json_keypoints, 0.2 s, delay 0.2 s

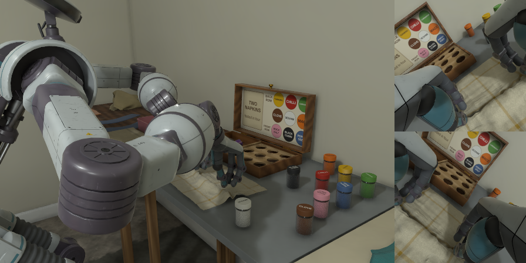R 507 -410 51, -1 0 -100, 100 4 -1, 4, tips 21 46 153, 30 71 155, 6 70 155. L 523 -246 51, 0 0 -100, -98 21 0, 4, tips 21 -46 153, 30 -71 154, 6 -70 154. Base. Camera -131 -1148 497, 56 78 -28, 81 -59 -4
{"right": {"points": [507.8, -410.3, 171.4, 494.7, -410.7, 51.5, 518.9, -409.7, 51.3], "thumb": [20.7, 45.9, 153.2], "index": [30.4, 71.1, 155.5], "middle": [5.8, 69.9, 154.6]}, "left": {"points": [523.0, -245.6, 170.9, 511.0, -243.4, 50.9, 534.5, -248.3, 50.9], "thumb": [21.3, -45.9, 153.1], "index": [30.2, -70.6, 154.4], "middle": [5.9, -70.1, 154.3]}, "base": [0.0, 0.0, 0.000]}

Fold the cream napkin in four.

{"right": {"points": [510.2, -408.9, 171.7, 492.4, -409.5, 51.9, 526.0, -408.1, 51.6], "thumb": [21.7, 41.0, 152.9], "index": [29.7, 74.6, 154.5], "middle": [5.7, 75.0, 154.5]}, "left": {"points": [524.6, -245.9, 172.0, 507.2, -242.6, 52.1, 541.5, -249.8, 52.0], "thumb": [21.2, -41.1, 153.0], "index": [30.1, -74.9, 154.4], "middle": [5.8, -75.0, 154.2]}, "base": [-0.2, 0.1, 0.000]}
